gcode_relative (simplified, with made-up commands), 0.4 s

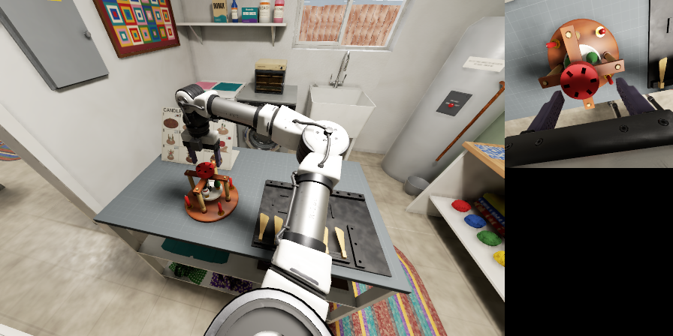R 681 283 1054, 0 0 -100, 0 -100 0, 82. Base. Camera 252 18 1441, 73 16 -66, 21 -98 0

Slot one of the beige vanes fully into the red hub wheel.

G91 G1 X-17.2 Y-88.4 Z-5.3 A0.0 B0.3 C0.0 S63.0
